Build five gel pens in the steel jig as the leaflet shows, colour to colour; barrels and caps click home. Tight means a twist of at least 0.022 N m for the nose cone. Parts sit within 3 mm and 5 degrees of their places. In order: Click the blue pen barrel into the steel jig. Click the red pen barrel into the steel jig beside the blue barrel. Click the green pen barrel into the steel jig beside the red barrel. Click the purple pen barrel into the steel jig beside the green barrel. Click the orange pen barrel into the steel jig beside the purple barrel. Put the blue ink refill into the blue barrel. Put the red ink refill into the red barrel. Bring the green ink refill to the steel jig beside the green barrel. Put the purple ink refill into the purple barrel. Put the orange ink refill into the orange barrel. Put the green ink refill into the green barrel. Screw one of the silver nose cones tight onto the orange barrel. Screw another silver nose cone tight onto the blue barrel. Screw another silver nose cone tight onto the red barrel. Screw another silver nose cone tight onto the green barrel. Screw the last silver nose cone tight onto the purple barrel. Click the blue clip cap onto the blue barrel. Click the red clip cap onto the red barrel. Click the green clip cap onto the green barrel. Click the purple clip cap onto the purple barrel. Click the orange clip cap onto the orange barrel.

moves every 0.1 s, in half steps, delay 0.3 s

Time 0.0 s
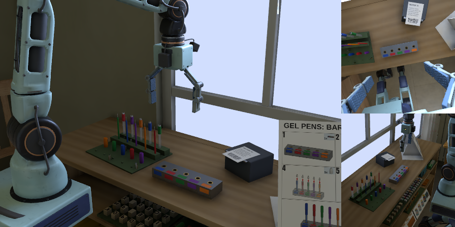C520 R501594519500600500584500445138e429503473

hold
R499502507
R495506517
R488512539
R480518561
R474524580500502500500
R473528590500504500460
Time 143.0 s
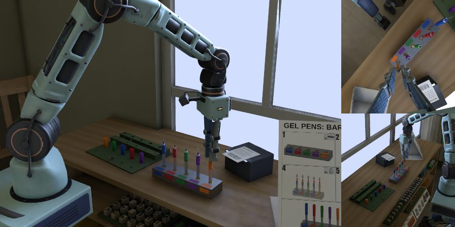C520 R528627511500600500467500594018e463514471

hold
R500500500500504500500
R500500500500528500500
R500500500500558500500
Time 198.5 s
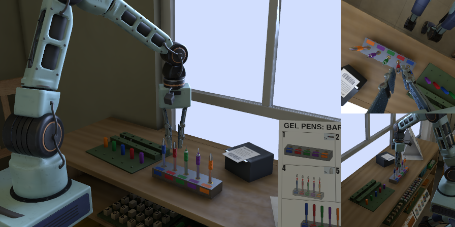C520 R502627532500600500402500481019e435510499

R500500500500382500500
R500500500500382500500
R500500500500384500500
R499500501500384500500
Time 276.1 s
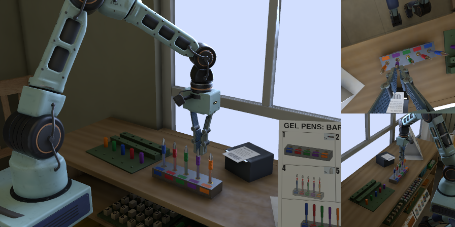C520 R521627520500600500429499571009e446514502

hold
hold
R500500500500498500510
hold
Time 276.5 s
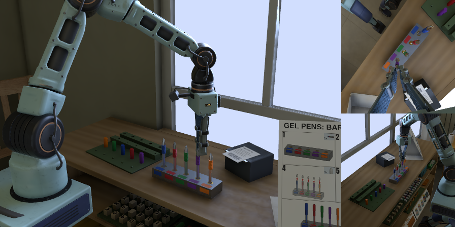C520 R522627519500600500473500596009e445516506

hold
hold
R500500500500496500500
R499500501500476500500
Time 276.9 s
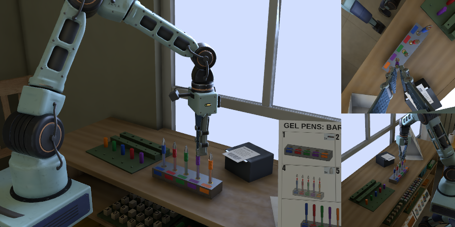C520 R522627519500600500473500596016e445516506

R497500503500450500500
R494500503500420500500
R493500504500396500500
R493500502500388500500
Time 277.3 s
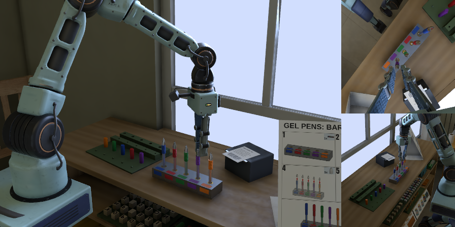C520 R521627519500600500466500594019e445516506

R493500502500384500500
R493500499500384500500
R494498497500384500500
R496500496500384500500
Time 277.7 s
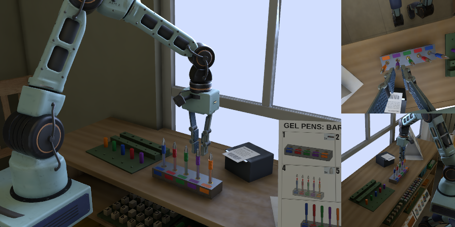C520 R520627520500600500413500549019e446513501

R497500497500382500500
R498500496500384500500
R500500494500384500500
R501500496500384500500
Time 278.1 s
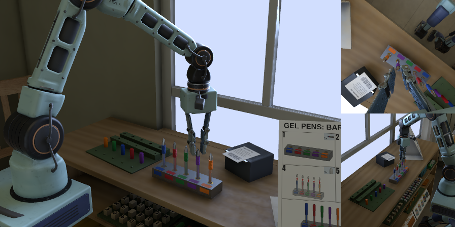C520 R519627519500600500406500465019e447512495

R501500499500384500500
R503500500500384500500
R503500500500382500500
R501500499500384500500
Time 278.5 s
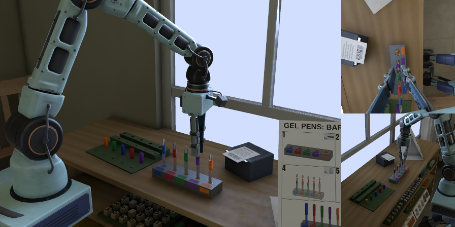C520 R519627518500600500466500406019e449511490

R501500499499384499500
R500500500499384499500
R500500500500384500500
R500500500499386501500
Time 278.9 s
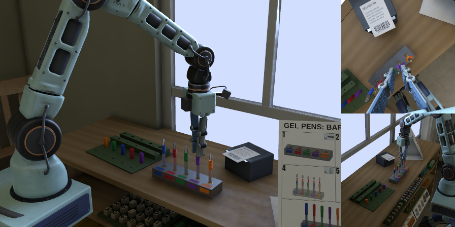C520 R519627518500600501551500414019e451511486

R500500500500386500500
R500500500500384500500
R499500499500384500500
R500500500499382499500
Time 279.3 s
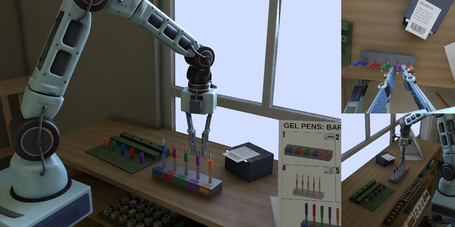C520 R519627518500600500599500483019e453511483

R500500500500382500500
R500500500500386500500
R500500500500384500500
R500500500500384500500
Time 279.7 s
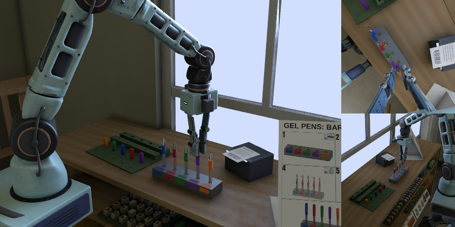C520 R519627518500600500576500565019e455511480

R500500500500386500500
R500500500500408500500
R500500500500434500500
R500500500500466500500
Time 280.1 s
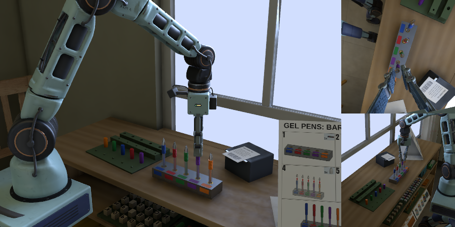C520 R519626518500600500499500600019e457511476

hold
R499500501500498500500
hold
R500500500
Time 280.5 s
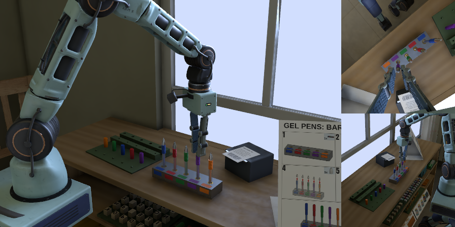C520 R519626518500600500450500587019e458512474

hold
hold
R500500500500500500480
hold
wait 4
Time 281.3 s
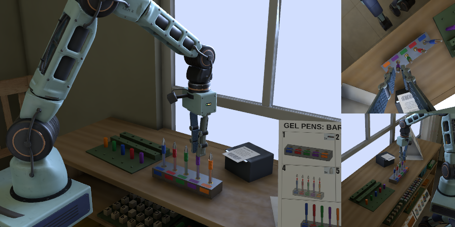C520 R519626518500600500449500586019e458511474

hold
hold
R499500501500504500500
R499500501500524500500
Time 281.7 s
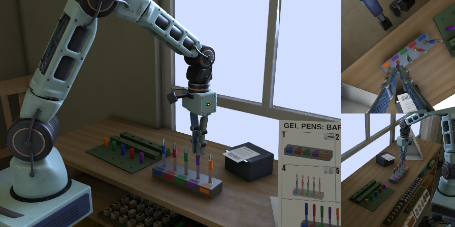C520 R519626518500600500449500586010e458511474

R500500500500550500500
R500500500500582500500
R500500500500604500500
R500500500500612500500
